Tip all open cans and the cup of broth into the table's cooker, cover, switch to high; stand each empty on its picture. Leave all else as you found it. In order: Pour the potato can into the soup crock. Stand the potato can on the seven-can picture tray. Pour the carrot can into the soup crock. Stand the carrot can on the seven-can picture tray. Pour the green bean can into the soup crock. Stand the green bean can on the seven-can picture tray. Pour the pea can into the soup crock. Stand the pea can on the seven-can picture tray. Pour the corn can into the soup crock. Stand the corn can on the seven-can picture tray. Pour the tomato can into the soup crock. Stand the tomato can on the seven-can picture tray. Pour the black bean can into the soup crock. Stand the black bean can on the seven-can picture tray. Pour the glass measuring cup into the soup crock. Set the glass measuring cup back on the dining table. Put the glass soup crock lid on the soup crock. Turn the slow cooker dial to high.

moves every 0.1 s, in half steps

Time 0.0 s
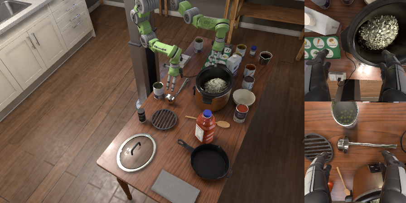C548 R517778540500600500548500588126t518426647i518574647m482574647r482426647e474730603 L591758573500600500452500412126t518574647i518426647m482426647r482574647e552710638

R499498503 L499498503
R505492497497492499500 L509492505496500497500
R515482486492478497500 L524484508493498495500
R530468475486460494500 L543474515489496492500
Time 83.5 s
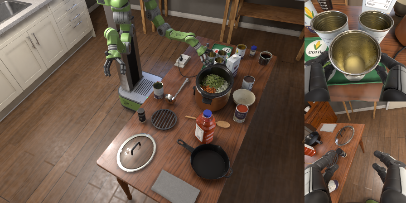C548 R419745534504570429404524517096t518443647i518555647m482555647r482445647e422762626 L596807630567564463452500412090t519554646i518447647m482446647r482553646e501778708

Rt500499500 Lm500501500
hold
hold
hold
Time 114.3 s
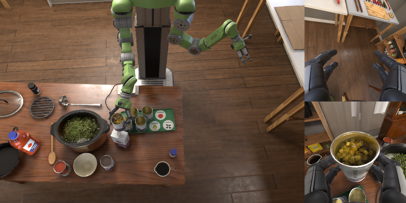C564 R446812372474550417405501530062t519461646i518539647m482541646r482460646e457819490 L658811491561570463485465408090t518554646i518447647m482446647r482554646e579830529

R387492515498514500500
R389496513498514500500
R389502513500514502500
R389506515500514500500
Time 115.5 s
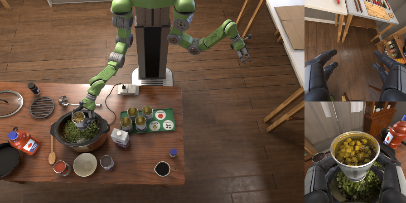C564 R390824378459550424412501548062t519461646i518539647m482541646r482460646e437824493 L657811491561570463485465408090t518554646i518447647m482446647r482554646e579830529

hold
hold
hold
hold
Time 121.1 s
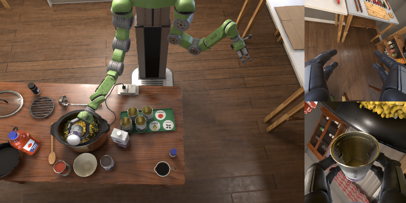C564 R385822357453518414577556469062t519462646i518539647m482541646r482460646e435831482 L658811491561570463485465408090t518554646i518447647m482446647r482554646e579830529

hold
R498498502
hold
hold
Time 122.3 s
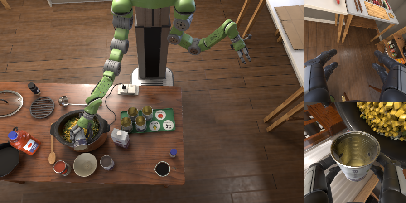C564 R391826350461561431565572527062t519462646i518539647m482541646r482460646e433810468 L658811491561570463485465408090t518554646i518447647m482446647r482554646e579830529

R541490519560454530500
R538488532554448531500
R534484540548446535500
R529486548540442537500
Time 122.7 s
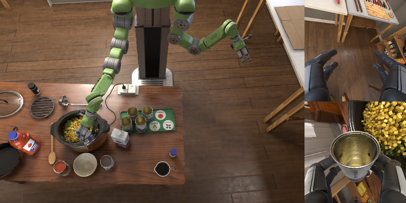C564 R400824357468576443529565570062t519462646i518539647m482541646r482460646e435799464 L658811491561570463485465408090t518554646i518447647m482446647r482554646e579830529

R527484552534442536500
R539456545526458532500
R560426536518476525500
R588428536515486523500
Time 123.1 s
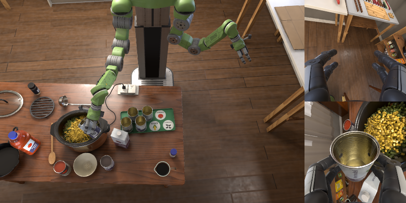C564 R410814365467579448496554584062t519462646i518539647m482541646r482460646e439797467 L657811491561570463485465408090t518554646i518447647m482446647r482554646e579830529

R610454541514486525500
R619480545516484529500
R619492545516482533500
R619504545516482535500
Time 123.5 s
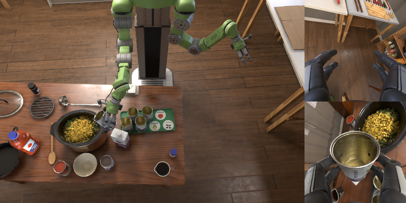C564 R434810374457576452475542588062t519462646i518539647m482541646r482460646e454797472 L658811491561570464485465407090t518554646i518447647m482446647r482554646e579830529

R617510545514482537500
R617516547514482537500
R617520547512480537500
R615524545510480537500
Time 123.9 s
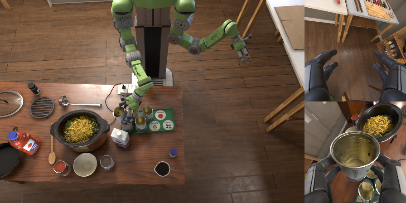C564 R455812382446569452457527586062t519462646i518539647m482541646r482460646e469801479 L658811491561570464485465407090t518554646i518447647m482446647r482554646e579830529

R613528545510480537500
R613532545508480535500
R613538547506480532500
R613540547502482530500
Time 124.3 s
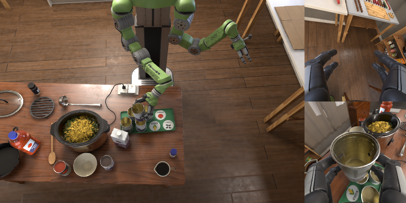C564 R482819391437556446439507579062t519462646i518539647m482541646r482460646e481806487 L658811491561570463485465407090t518554646i518447647m482446647r482554646e579830529

R613546547503482524500
R608550543501484516500
R596554540500486508500
R570554530500490502500
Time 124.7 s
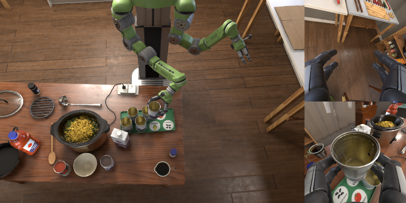C564 R503830399438549439430500572062t519462646i518539647m482541646r482460646e490810493 L658811491561570463485465407090t518554646i518447647m482446647r482554646e579830529

R541548519500494500500
R517530509
R504510504500498498500
hold
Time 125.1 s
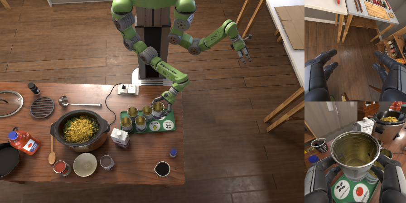C564 R507835400439550438429500570062t519462646i518539647m482541646r482460646e493813495 L658811491561570463485465408090t518554646i518447647m482446647r482554646e579830529

hold
hold
hold
hold
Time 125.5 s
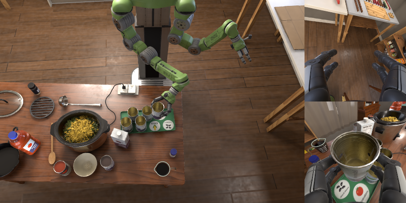C564 R507835400439550438429500570062t519462646i518539647m482541646r482460646e492813495 L658811491561570463485465408090t518554646i518447647m482446647r482554646e579830529

B500504496
B499512489
B499522481
B498530473
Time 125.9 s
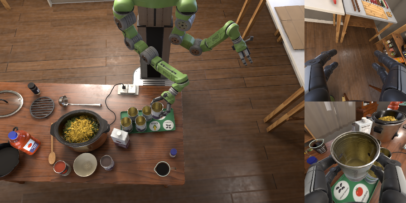C564 R506835401437550441431500573062t519462646i518539647m482541646r482460646e495813495 L660810486560570461481465408090t518554646i518447647m482446646r482554646e582830527

B498538466
B498545460
B498551455
B498555450
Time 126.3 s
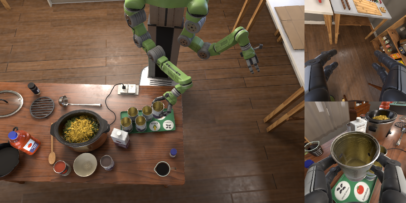C564 R508835402431550447439500579062t519462646i518539647m482541646r482460646e506813497 L669811471555570455472465411090t518554646i518447647m482446647r482554646e596830519

B498559447
B498560445
B498561444
B498560445
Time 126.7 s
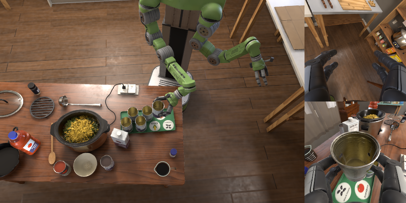C564 R508835403424550459452500588062t519462646i518539647m482541646r482460646e521813497 L678811446548570447459465416090t518554646i518447647m482446647r482554646e613830505

B498559447
B498555450
B498550455
B498544460
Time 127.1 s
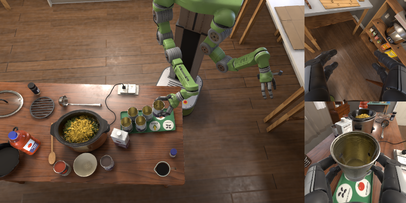C564 R508835404418550471467500594062t519462646i518539647m482541646r482460646e534813496 L683811420539570441446465423090t518554646i518447647m482446647r482554646e627830490

R496500504500500500500 B498537467
B498530473
B499521481
B499512489
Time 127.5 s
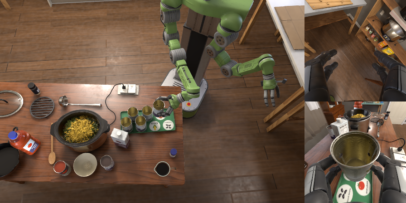C564 R509835404416550477473500596062t519462646i518539647m482541646r482460646e542813494 L684811408535570438441465427090t518554646i518447647m482446647r482554646e634830481

B500505495
B500506495
B501512490
B502521483
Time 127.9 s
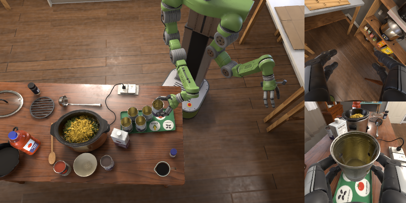C564 R507835405416550478475500597062t519462646i518539647m482541646r482460646e544813493 L683810406534570437439465429090t518554646i518447647m482446646r482554646e636830478

B503529477
B504536472
B504541467
B505547462
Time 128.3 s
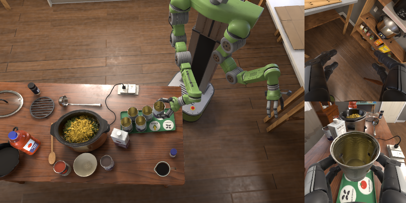C564 R509836402414550486484500599062t519462646i518539647m482541646r482460646e551813488 L684811386528570435433465434090t518554646i518447647m482446647r482554646e642830466

B506552458
B507556455
R502498500 B507558452
B507561450
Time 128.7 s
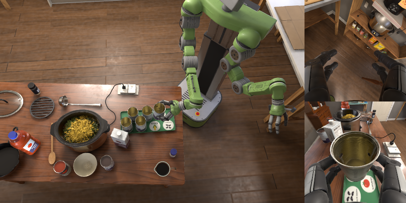C564 R510835399413550497497500600062t519462646i518539647m482541646r482460646e562813478 L681811360519570431425465444090t518554646i518447647m482446647r482554646e649830445

B507562449
B507562450
B508561450
B508561451
